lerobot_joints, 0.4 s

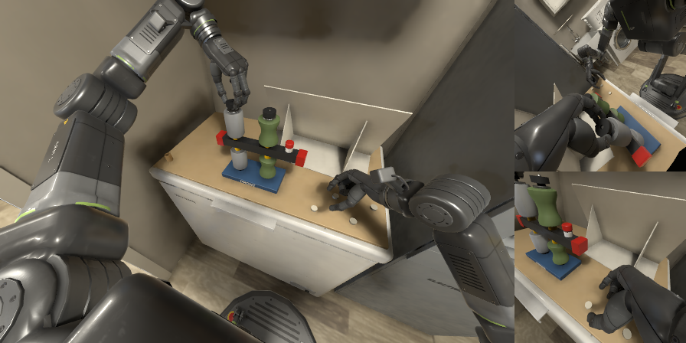R joints 43 30 -34 126 51 -85 55, 420 -41 958, -13 49 -87, 97 26 0, 32, tips 16 15 124, 15 79 125, 6 43 74, -10 40 66, -22 39 59. L joints 105 46 -72 63 124 -109 -70, 491 286 1143, 1 0 -100, 22 98 0, 29, tips 17 -26 124, 24 -69 126, 6 -70 125, -10 -41 57, -21 -41 52. Torso joints 267. Base. Head 23 44. Camera 97 33 1356, 61 29 -74, 40 -92 -2
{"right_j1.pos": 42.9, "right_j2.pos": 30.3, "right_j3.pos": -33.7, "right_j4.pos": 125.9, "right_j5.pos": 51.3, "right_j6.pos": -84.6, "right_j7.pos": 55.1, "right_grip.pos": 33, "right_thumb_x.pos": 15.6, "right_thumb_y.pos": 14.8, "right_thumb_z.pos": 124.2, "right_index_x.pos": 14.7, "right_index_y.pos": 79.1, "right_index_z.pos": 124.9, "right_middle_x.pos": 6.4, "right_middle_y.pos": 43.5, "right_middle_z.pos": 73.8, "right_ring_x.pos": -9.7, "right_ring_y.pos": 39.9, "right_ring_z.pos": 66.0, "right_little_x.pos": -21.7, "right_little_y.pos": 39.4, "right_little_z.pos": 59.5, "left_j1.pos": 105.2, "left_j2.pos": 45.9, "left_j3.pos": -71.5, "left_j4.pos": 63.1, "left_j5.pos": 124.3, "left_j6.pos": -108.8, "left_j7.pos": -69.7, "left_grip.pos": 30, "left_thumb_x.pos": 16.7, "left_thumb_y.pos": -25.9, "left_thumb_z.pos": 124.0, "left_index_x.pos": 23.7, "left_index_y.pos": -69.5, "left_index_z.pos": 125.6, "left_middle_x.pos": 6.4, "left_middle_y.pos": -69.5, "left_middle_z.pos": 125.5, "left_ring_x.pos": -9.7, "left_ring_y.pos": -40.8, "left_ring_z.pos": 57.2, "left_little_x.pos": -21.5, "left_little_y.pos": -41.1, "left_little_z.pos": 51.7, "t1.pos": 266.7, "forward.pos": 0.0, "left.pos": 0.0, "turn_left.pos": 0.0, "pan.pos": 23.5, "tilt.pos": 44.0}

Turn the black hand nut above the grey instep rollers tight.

{"right_j1.pos": 42.9, "right_j2.pos": 30.3, "right_j3.pos": -33.6, "right_j4.pos": 125.8, "right_j5.pos": 51.3, "right_j6.pos": -84.6, "right_j7.pos": 55.0, "right_grip.pos": 33, "right_thumb_x.pos": 16.1, "right_thumb_y.pos": 14.6, "right_thumb_z.pos": 124.7, "right_index_x.pos": 14.7, "right_index_y.pos": 79.2, "right_index_z.pos": 124.9, "right_middle_x.pos": 6.4, "right_middle_y.pos": 43.5, "right_middle_z.pos": 73.9, "right_ring_x.pos": -9.7, "right_ring_y.pos": 39.9, "right_ring_z.pos": 66.0, "right_little_x.pos": -21.6, "right_little_y.pos": 39.4, "right_little_z.pos": 59.6, "left_j1.pos": 105.3, "left_j2.pos": 41.9, "left_j3.pos": -71.2, "left_j4.pos": 57.0, "left_j5.pos": 124.1, "left_j6.pos": -115.5, "left_j7.pos": -78.3, "left_grip.pos": 15, "left_thumb_x.pos": 13.6, "left_thumb_y.pos": -39.9, "left_thumb_z.pos": 121.0, "left_index_x.pos": 22.4, "left_index_y.pos": -59.7, "left_index_z.pos": 123.2, "left_middle_x.pos": 6.2, "left_middle_y.pos": -61.1, "left_middle_z.pos": 122.9, "left_ring_x.pos": -10.1, "left_ring_y.pos": -43.2, "left_ring_z.pos": 55.8, "left_little_x.pos": -21.1, "left_little_y.pos": -40.9, "left_little_z.pos": 51.7, "t1.pos": 266.8, "forward.pos": 0.1, "left.pos": 0.0, "turn_left.pos": 0.0, "pan.pos": 23.4, "tilt.pos": 44.0}
